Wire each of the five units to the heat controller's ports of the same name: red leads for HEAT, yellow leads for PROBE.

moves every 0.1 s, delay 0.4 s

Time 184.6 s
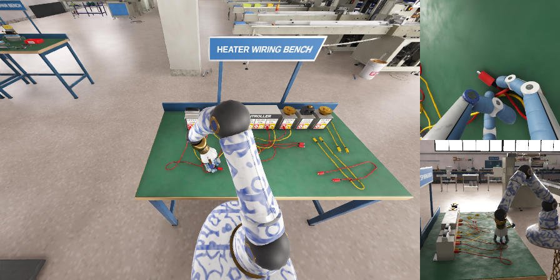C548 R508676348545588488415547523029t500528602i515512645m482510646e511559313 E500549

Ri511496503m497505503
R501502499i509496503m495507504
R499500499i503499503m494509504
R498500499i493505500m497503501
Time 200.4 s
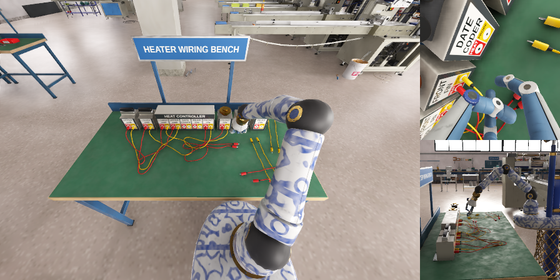C548 R540660407501590545500545410026t500528602i515509647m486509647e559560313 E500549

R499500499
R495500497
R490500494500501500500
R483500489500506500500
R477501486501513500500
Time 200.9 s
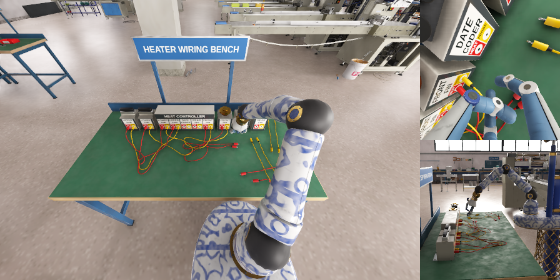C548 R540660407501590545500545410026t500528602i515509647m486509647e559559313 E500549

R474501485501524500500
R474500486501533499500
R476500487501538499500
R477500487501541499500
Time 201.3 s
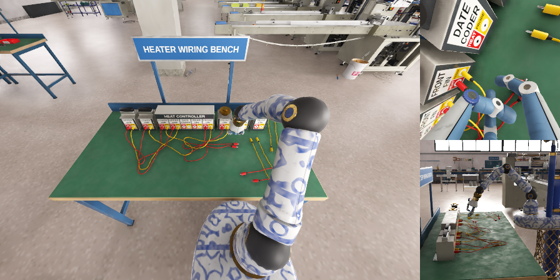C548 R533661403504589545492545411026t500528602i515509647m486509647e551556312 E500549

R478501488501542499500
R478502489501541499500
R478503488501540499500
R479504488501539499500
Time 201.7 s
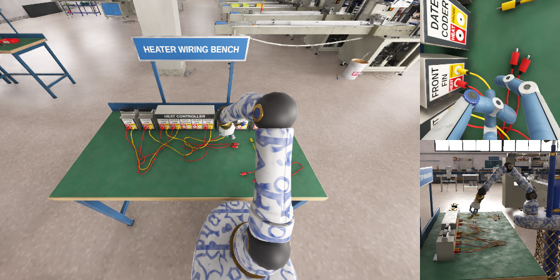C548 R524661397525589537450545426026t500528602i515509647m486509647e532555314 E500549

R480506488501535499500
R483508488500529499500
R489511490500522500500
R496514493500515500500
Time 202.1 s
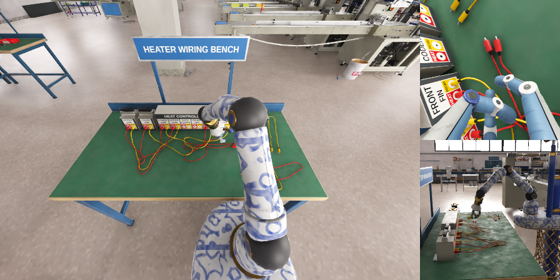C548 R516662391543589518418546466026t500528602i515509647m486509647e519562319 E500549

R502514496500508500500
R505510498
R504505500
hold
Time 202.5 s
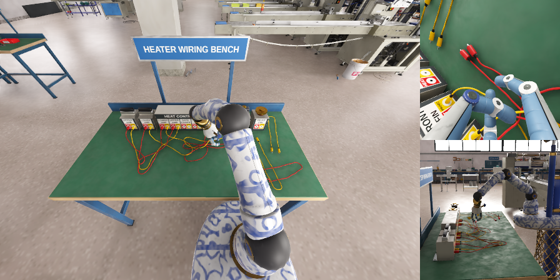C548 R511667387547588502412547495026t500528602i515509647m486509647e514570323 E500549

R500500500
hold
hold
R502501499
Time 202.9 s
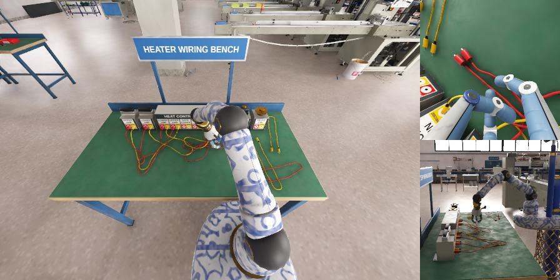C548 R512670386547588501412547498026t500528602i515509647m486509647e514571324 E500549

R506502499
R510505498500501500500
R512509498
R510512498500501500500
R506513499
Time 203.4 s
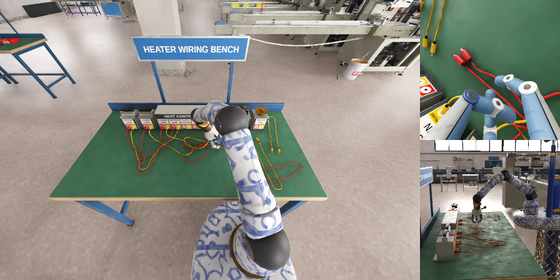C548 R513670386547588501412547497026t500528602i515509647m486509647e514571324 E500549

R502510499
R501507499
R502503495
R504501490m499500500
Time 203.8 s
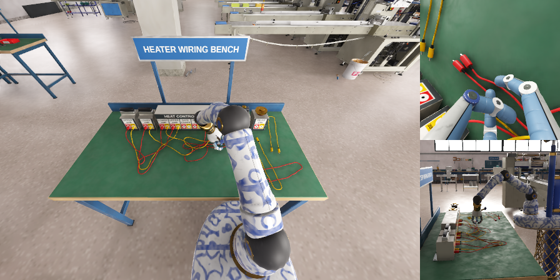C548 R517675385547588501412547499026t500528602i515509647m486509647e515572325 E500549

R508501481m498501500
R511500475m498502500
R513500471i502501501m498504500
R513499471500501500500
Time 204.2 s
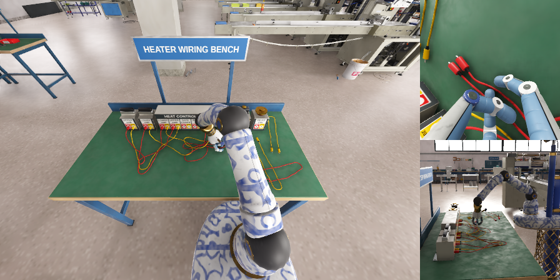C548 R518676383547588501412547499025t500528602i514508646m486508647e515571324 E500549

R510492476499503500500m500504501
R508484485499505500500i501501501m501503502
R506481503499507500500m502500501
R505483518500509500500i499500500m502497500
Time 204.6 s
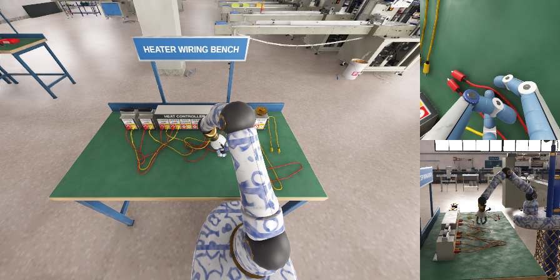C548 R522676372547588501412547499027t500528602i515508646m484509646e517563319 E500549

R505489528500510499500
R506494531500510499500
R506498532500510500500
R507500533500509500500m500499499
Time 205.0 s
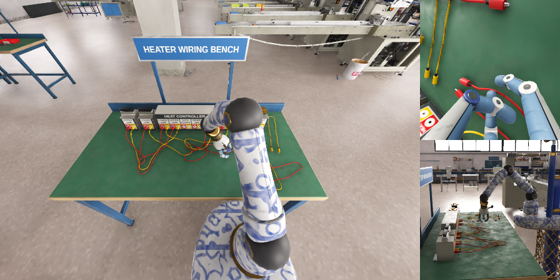C548 R525670372547588497412547507028t500528602i516509647m485511648e519561317 E500549

R506500530500507500500
R505500525501505500500
R504500518501503500500
R503501512
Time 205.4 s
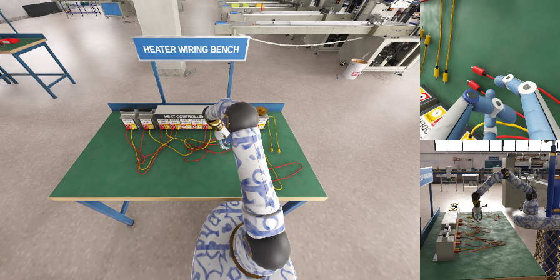C548 R528668385546588489414547519026t500528602i515509647m485509647e520571325 E500549

R501500506
hold
hold
R500500500
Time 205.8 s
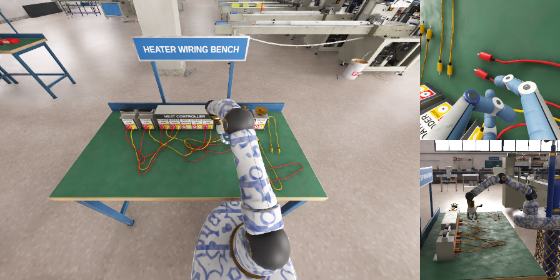C548 R529668393545588487415547524026t500528602i515509647m485509646e521578330 E500549

hold
R504502500500498500500
R508505499500496500500
R513510499500491500500
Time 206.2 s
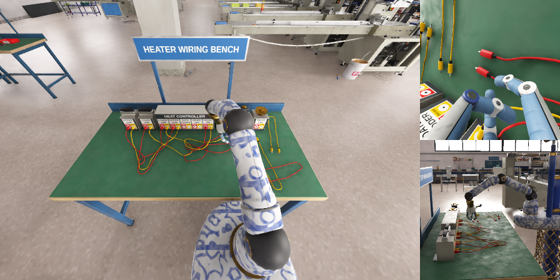C548 R529668394545588487415547524026t500528602i515509647m485509646e521579330 E500549

R515515499500487500500
R511517499500489500500
R506516499500494500500
R502512499
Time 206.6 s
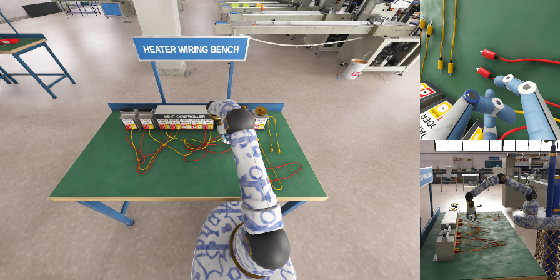C548 R532671394546588490414547518026t500528602i515509647m485509646e522577330 E500549

R501508499
R501506500m499501501
R501505500500500500500i502504501m499503502
Ri503507502m498506503
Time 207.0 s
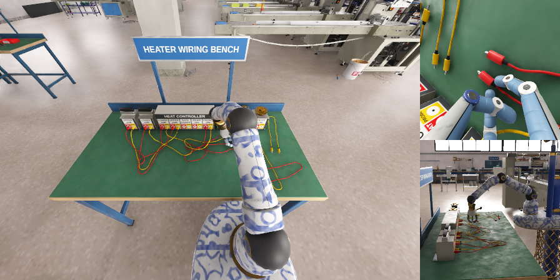C548 R536677393547588495412547509025t500528602i514507646m485508646e523577330 E500549

Ri505511503m497508503
Ri506514504m496511504
Rt500500499i505515504m495512504
hold
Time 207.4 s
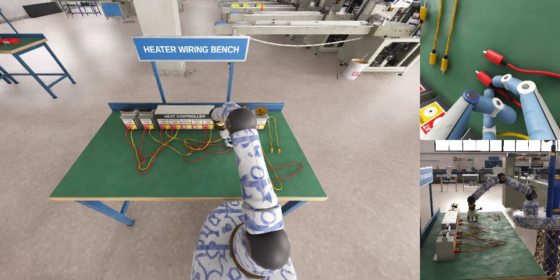C548 R535677394547588496412547509022t500528602i514506645m487506645e523577330 E500549

hold
Ri492495498m509494497
Ri488492493m512492493
Rt500500501i488493493
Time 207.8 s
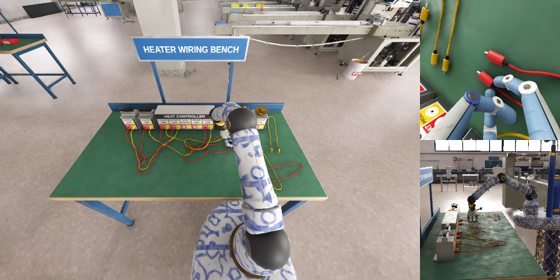C548 R536677394547588496412547509024t500528602i514508646m487508646e523577330 E500549

Ri494499496m506498496
Ri494501498m507500497
Ri493500497m508499496
Rt500499498m508498496
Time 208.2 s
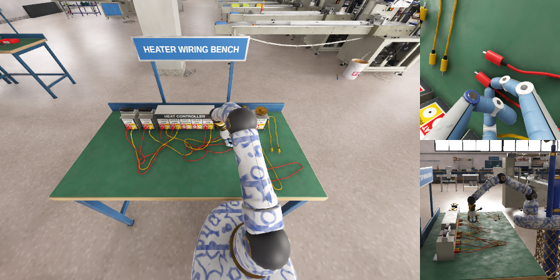C548 R536678393547588495412547509015t500528602i510502643m492502643e523578330 E500549

hold
hold
hold
hold
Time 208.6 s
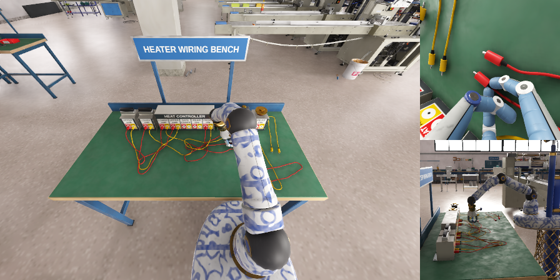C548 R536678393547588495412547509015t500528602i510502643m492502643e523578330 E500549

R499494499
R498487498
R494477496500498500500
R489470494500495500500
R477468488500491500500
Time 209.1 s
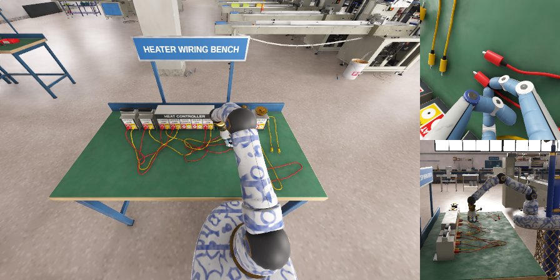C548 R536677393547588495412547509015t500527600i510502643m492502643e523577330 E500549

R467469483500488500500
R459474479499483500500
R455480478499480500500
R453485478500478499500
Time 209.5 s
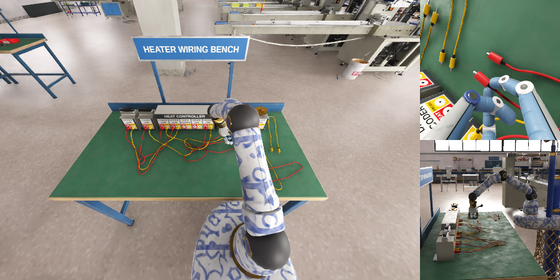C548 R530666391547588499412547503014t500527601i510502643m492502643e522569324 E500549

R453488478500477499500
R453491480499475500500
R453493482499474500500
R452495486499474500500
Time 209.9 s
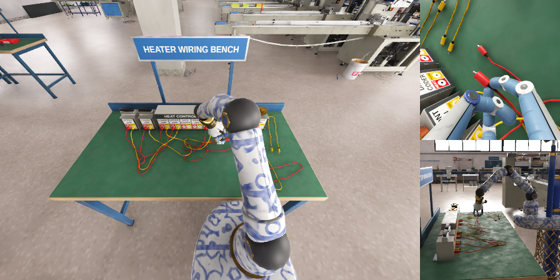C548 R512657382546588512415547479014t500527600i510502643m492502643e516559314 E500549

R451496491500473500500
R450499498500473500500
R451502504500473500500
R453506512500473500500
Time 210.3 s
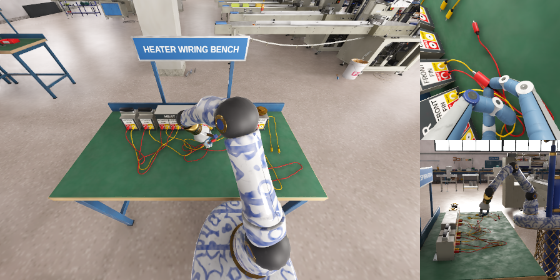C548 R492654375539588528428548449014t500527600i510502643m492502643e512554307 E500549

R455509519500473500500
R458511526500475501500
R462512532500476501500
R473513540500478500500
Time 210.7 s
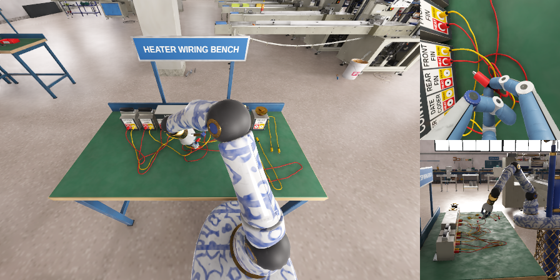C548 R471655377526588541454548426014t500527600i510502643m492502643e507556307 E500549

R482514545501480500500
R491516545501484501500
R496517540501488501500
R499516533501492501500
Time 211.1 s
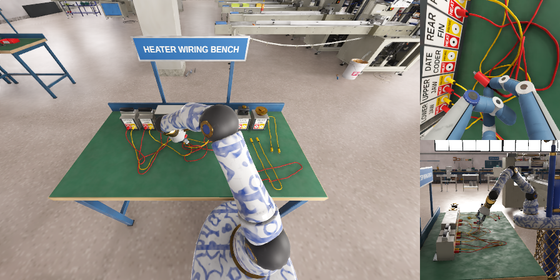C548 R455659389511588546481548414014t500527600i510502643m492502643e504565315 E500549

R501515525500494501500
R502512518
R502508512
R500504506
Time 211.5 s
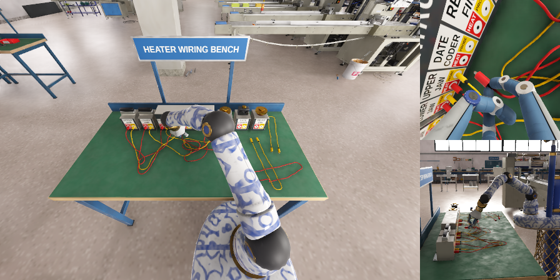C548 R452666406502588548497548412014t500527601i510502643m492502643e504577324 E500549

R500501502
R500499500501500500500
hold
hold
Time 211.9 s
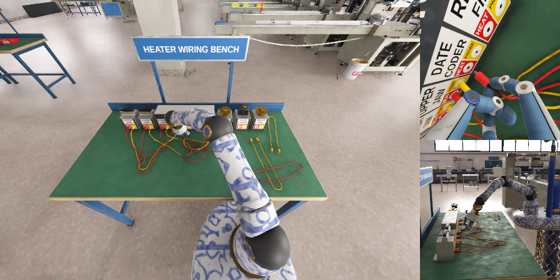C548 R452670411500588548499548412014t500527600i510502643m492502643e505583327 E500549

R500500502501500500500
R499500504502501500500
R499500506503501500500
R499500508503500500500
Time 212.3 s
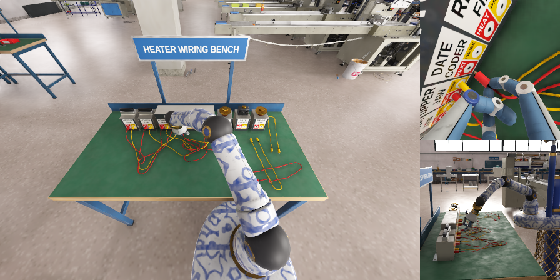C548 R452670411500587549500549413014t500527600i510502643m492502643e504582327 E500549

R500500508502500500500
R500500506
R500500504
R500499503501500500500
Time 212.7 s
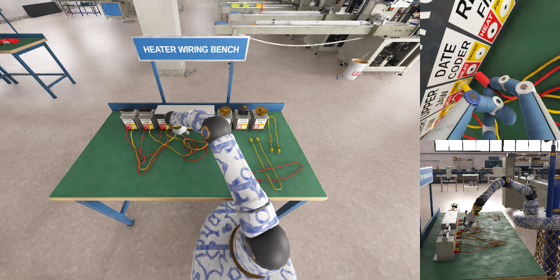C548 R452670414501586551499551414014t500527600i510502643m492502643e503584327 E500549

hold
hold
hold
R501499504
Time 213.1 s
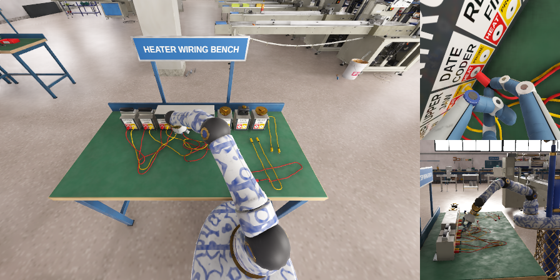C548 R452670415501585552499552415015t500527600i510503643m492503643e503585328 E500549

R501499506
R502498508
R502498509
R502498511t500500499
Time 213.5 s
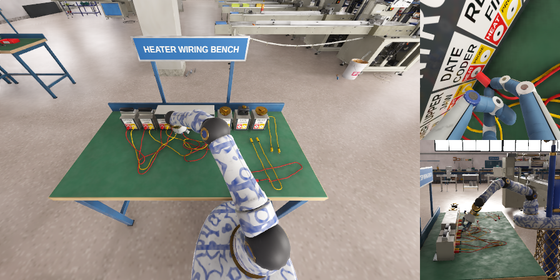C548 R452670416501585552499552415015t500527601i510504643m492503643e503585328 E500549

R502498512i493495496
R501498511i492494496
R501497510t500500501i492492495m507492495
R501499510m506489495
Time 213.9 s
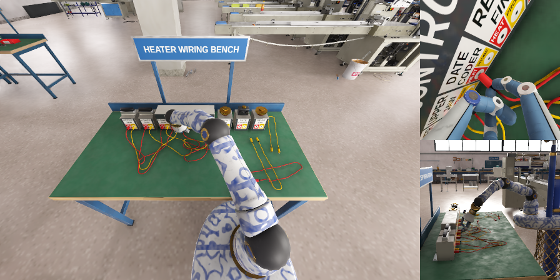C548 R452669418501585552499552415017t500527600i510507644m492506643e503587329 E500549

R502499510t500501502i492491495m507490495
hold
hold
hold
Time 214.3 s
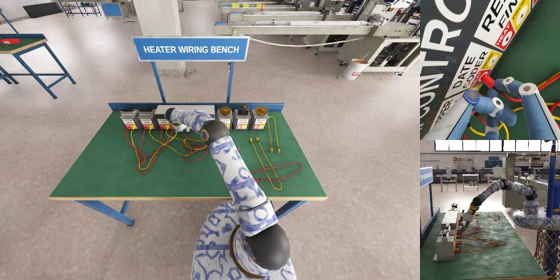C548 R452668420501586552499552414021t500528600i511511645m493511644e502589330 E500549

R502501505
R502502501
R502503498
R502503495t500499499
R502503495i492494495m508494495
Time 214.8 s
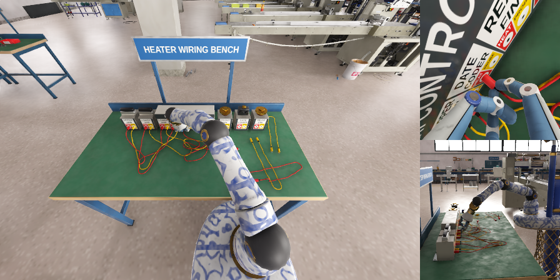C548 R452668420501586552499552414023t500529602i511512645m493511644e503589330 E500549

R501502495t500500501i491497495
Rm510499495
R501500498m510499495
Rt500499498i492499496m511499495
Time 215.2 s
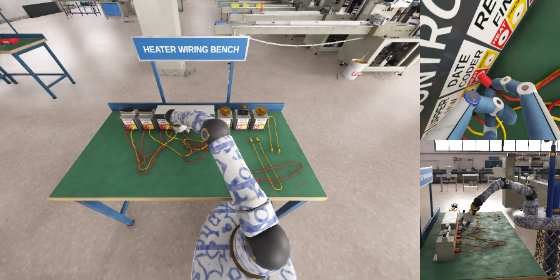C548 R452669417501585553499553415016t500528601i509505643m491503643e503586328 E500549

hold
Rt500499497i506504499m494503499
hold
Rm494504499
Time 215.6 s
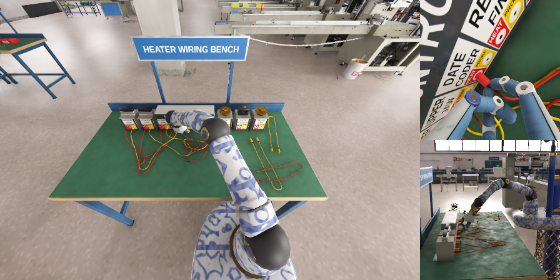C548 R452670417501585553499553415015t500528601i509503642m491501643e503585328 E500549

Rt500500501i507505501m493505501
Ri503503503m497504503
Rt500501502i500501503m500503503
Rt500501502i497499502m503501502
Ri498499502m502501502
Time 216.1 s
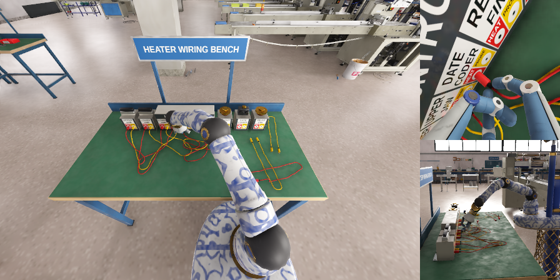C548 R452670416501585553499553415022t500527599i514507641m486504642e503585328 E500549

Rt500500498i499500502
hold
Rt500499498m500500501
hold
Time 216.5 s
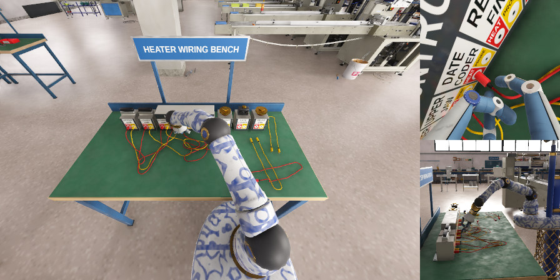C548 R452669416501585553499553415025t500528601i515508644m485508645e503585328 E500549

hold
R500494495t500500501
R502489490500501500500
R511484483500504500500t500501502
R523483477499509500500t500501502e513469488
R536485474499517500500
